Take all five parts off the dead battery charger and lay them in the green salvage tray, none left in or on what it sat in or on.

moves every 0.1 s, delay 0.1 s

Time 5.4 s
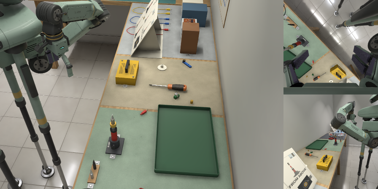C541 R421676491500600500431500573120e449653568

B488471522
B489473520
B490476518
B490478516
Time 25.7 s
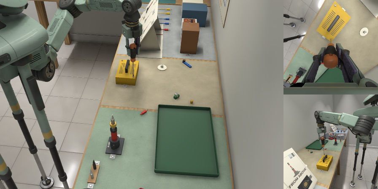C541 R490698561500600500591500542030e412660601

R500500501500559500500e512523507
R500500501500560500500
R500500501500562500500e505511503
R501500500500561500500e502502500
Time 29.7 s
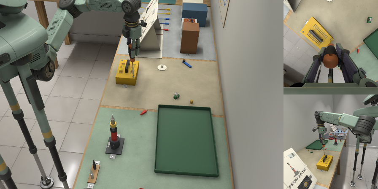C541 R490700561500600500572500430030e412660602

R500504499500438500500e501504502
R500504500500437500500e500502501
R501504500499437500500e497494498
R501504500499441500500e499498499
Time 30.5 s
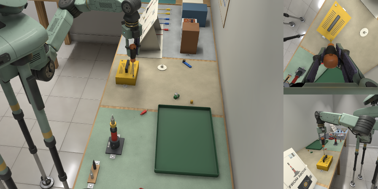C541 R490700561500600500585500553030e412659601

R501499500500499501500
R501495500500503501500
R500495500500524500500
R499497500500547499500
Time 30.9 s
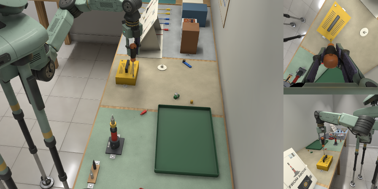C541 R490698561500600500591500541030e413660601

R500500501500558500500
R501500500500560500500
R501500500500561500500e506511502
R500500500500560500500e503505501
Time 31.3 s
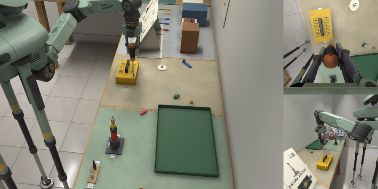C541 R490698561500600500591500458030e416667603

R500500501500562500500e500500500
R500500501500562500500e502502500
R500500501500560500500e500501500
R501499500499561500500e499499500
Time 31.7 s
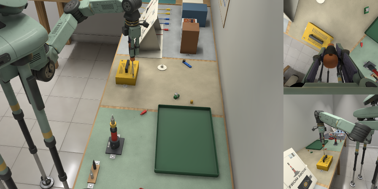C541 R490698561500600500524500403030e417668603

R501500500500562500500e500500500
R501500499500561500500e499497499
R500500499500561500500e501502500
R500499500500561500500e500500500
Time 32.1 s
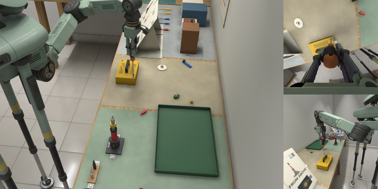C541 R490698561500600500440500420030e417668603

R500500500499562500500e501500500
R500500500500561500500e498497500
R500500499500562500500e502503500
R500500499500562500500e501501500
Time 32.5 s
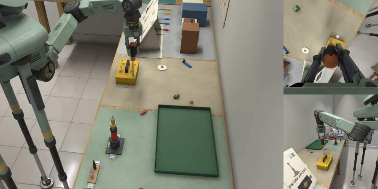C541 R490698561500600500400500497030e417668603

R500500499499561500500e500499500
R500499500500560500500e499499500
R500500500500562500500e500501500
R500501499500557500500e500500500
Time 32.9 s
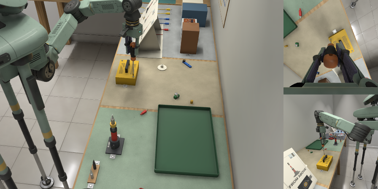C541 R490698561500600500436500577030e417668603

R500503499500536500500
R499506500500510500500
R500506501500477500500
R500505500500453500500
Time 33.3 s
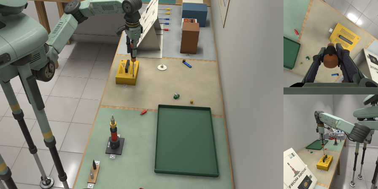C541 R490700561500600500451500587030e416668604

R501505500500441500500e492487497
R501504500500439501500
R501504501500437501500
R500504501500437500500e495493499
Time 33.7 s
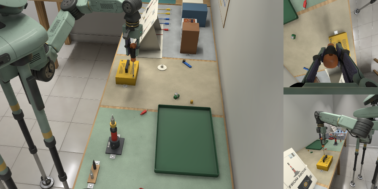C541 R491700561500600500402500519030e413660601

R499504501500437500500e498501502
R500504501500438500500e499501501
R500504501500438501500e500502501
R500504500500438501500e499499500
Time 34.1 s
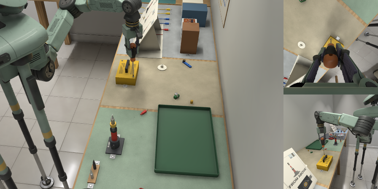C541 R490700561500600500424500435030e412660601

R500504500500438500500e499501501
R500504500500438500500e500505502
R500504500500438500500e499503502
R500504500499439500500e500503502
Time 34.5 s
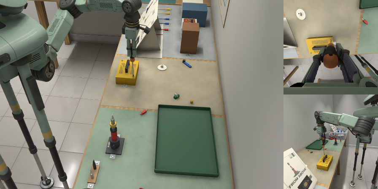C541 R490700561500600500502500400030e412660601

R499504500500437500500e498499501
R500504500500437500500e499501501
R500504500500438500500e499501501
R500504500500438500500e500501500
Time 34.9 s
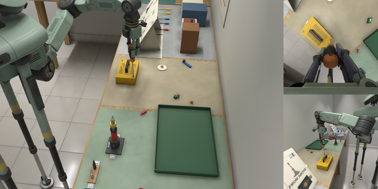C541 R490700561500600500579500439030e412660601

R500504499500438500500e501504502
R500504499500437500500e500501501
R501504499500438500500e497494498
R501504500500441500500e496492497
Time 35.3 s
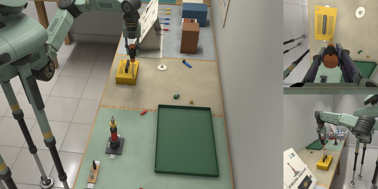C541 R490700561500600500597500523030e412659601

R501504500500461500500e498497499
Re499500500
hold
hold
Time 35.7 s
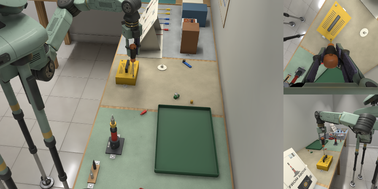C541 R490700561500600500584500554030e411657600

R500500501
R500496501500503500500
R500495501500524500500
R500496500500547500500
R500499500500559500500
